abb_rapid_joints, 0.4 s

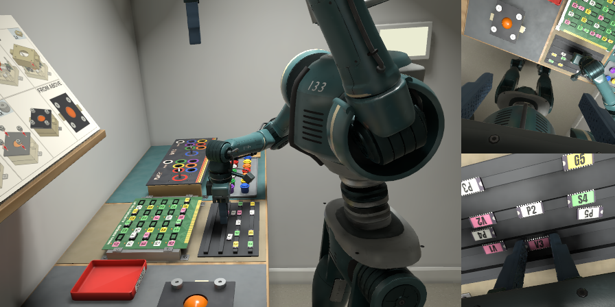R joints 14 48 -38 124 -134 99 58, 320 -230 900, 0 0 -100, 14 99 0, 31. L joints 157 4 -117 68 -23 103 -125, 353 0 1438, 0 0 -100, 0 -100 0, 110. Torso joints 506. Base. Camera 339 830 1482, -5 -94 -34, -100 7 -7
T_ROB_R: MoveAbsJ [13.9,47.5,-37.8,124.4,-133.7,99.5,58.2], vmax, fine, tool0;
T_ROB_R: g_MoveTo 30.5;
T_ROB_L: MoveAbsJ [156.5,4.0,-116.9,68.5,-23.2,102.7,-124.7], vmax, fine, tool0;
T_ROB_L: g_MoveTo 110.0;
Set_torso [505.7];
Set_base [0.0,0.0,0.0];

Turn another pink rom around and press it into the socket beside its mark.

T_ROB_R: MoveAbsJ [30.2,45.4,-44.9,116.3,-126.3,101.5,22.9], vmax, fine, tool0;
T_ROB_R: g_MoveTo 14.5;
